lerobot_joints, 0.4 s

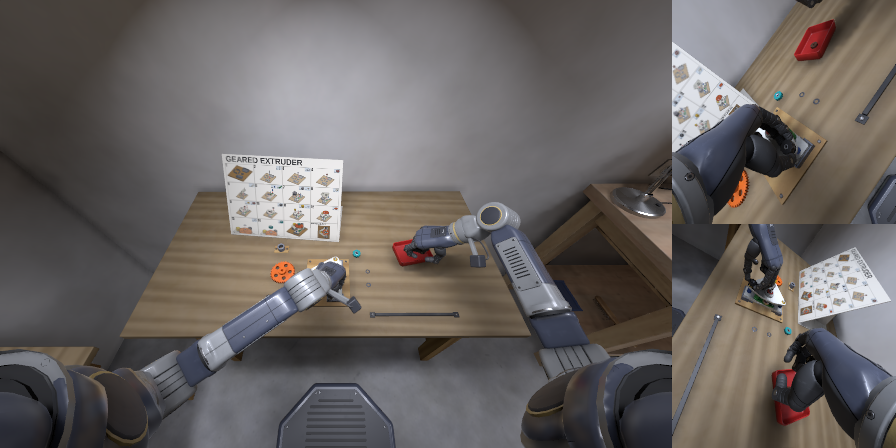R joints 62 45 -68 79 75 -82 -66, 481 -252 127, 0 0 -100, 34 94 0, 10, tips 17 29 107, 18 65 108, 6 43 74, -10 40 66, -21 39 60. L joints 45 24 -97 100 4 -65 34, 413 2 68, -1 0 -100, -91 42 1, 19, tips 15 -28 125, 24 -62 126, 6 -61 126, -10 -40 66, -22 -39 60. Torso joints 717. Base. Head 0 50. Camera 111 -1 734, 64 0 -77, 0 -100 0
{"right_j1.pos": 61.9, "right_j2.pos": 45.2, "right_j3.pos": -68.0, "right_j4.pos": 79.4, "right_j5.pos": 75.1, "right_j6.pos": -81.8, "right_j7.pos": -65.6, "right_grip.pos": 10, "right_thumb_x.pos": 17.3, "right_thumb_y.pos": 29.3, "right_thumb_z.pos": 106.8, "right_index_x.pos": 17.6, "right_index_y.pos": 64.9, "right_index_z.pos": 108.2, "right_middle_x.pos": 6.1, "right_middle_y.pos": 43.2, "right_middle_z.pos": 73.7, "right_ring_x.pos": -10.3, "right_ring_y.pos": 40.1, "right_ring_z.pos": 65.6, "right_little_x.pos": -21.4, "right_little_y.pos": 38.9, "right_little_z.pos": 59.9, "left_j1.pos": 45.2, "left_j2.pos": 24.1, "left_j3.pos": -97.2, "left_j4.pos": 100.2, "left_j5.pos": 4.5, "left_j6.pos": -65.0, "left_j7.pos": 34.1, "left_grip.pos": 20, "left_thumb_x.pos": 15.1, "left_thumb_y.pos": -27.6, "left_thumb_z.pos": 124.6, "left_index_x.pos": 24.0, "left_index_y.pos": -62.0, "left_index_z.pos": 125.7, "left_middle_x.pos": 5.8, "left_middle_y.pos": -61.1, "left_middle_z.pos": 125.9, "left_ring_x.pos": -9.9, "left_ring_y.pos": -40.2, "left_ring_z.pos": 65.7, "left_little_x.pos": -21.7, "left_little_y.pos": -39.2, "left_little_z.pos": 59.7, "t1.pos": 716.8, "forward.pos": 0.0, "left.pos": 0.0, "turn_left.pos": 0.0, "pan.pos": 0.0, "tilt.pos": 50.0}

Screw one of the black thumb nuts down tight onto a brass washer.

{"right_j1.pos": 61.8, "right_j2.pos": 45.3, "right_j3.pos": -68.0, "right_j4.pos": 79.4, "right_j5.pos": 75.2, "right_j6.pos": -81.8, "right_j7.pos": -65.6, "right_grip.pos": 10, "right_thumb_x.pos": 17.3, "right_thumb_y.pos": 29.0, "right_thumb_z.pos": 106.8, "right_index_x.pos": 17.6, "right_index_y.pos": 64.6, "right_index_z.pos": 108.1, "right_middle_x.pos": 6.0, "right_middle_y.pos": 43.3, "right_middle_z.pos": 73.9, "right_ring_x.pos": -10.4, "right_ring_y.pos": 40.2, "right_ring_z.pos": 65.5, "right_little_x.pos": -20.7, "right_little_y.pos": 38.9, "right_little_z.pos": 60.0, "left_j1.pos": 44.5, "left_j2.pos": 39.4, "left_j3.pos": -100.2, "left_j4.pos": 96.9, "left_j5.pos": 34.3, "left_j6.pos": -52.4, "left_j7.pos": 7.2, "left_grip.pos": 1, "left_thumb_x.pos": 16.5, "left_thumb_y.pos": -47.9, "left_thumb_z.pos": 118.5, "left_index_x.pos": 22.9, "left_index_y.pos": -53.1, "left_index_z.pos": 122.7, "left_middle_x.pos": 5.8, "left_middle_y.pos": -53.2, "left_middle_z.pos": 121.7, "left_ring_x.pos": -9.9, "left_ring_y.pos": -40.2, "left_ring_z.pos": 61.2, "left_little_x.pos": -20.1, "left_little_y.pos": -39.2, "left_little_z.pos": 55.4, "t1.pos": 716.8, "forward.pos": 0.1, "left.pos": 0.0, "turn_left.pos": 0.0, "pan.pos": 0.0, "tilt.pos": 50.0}
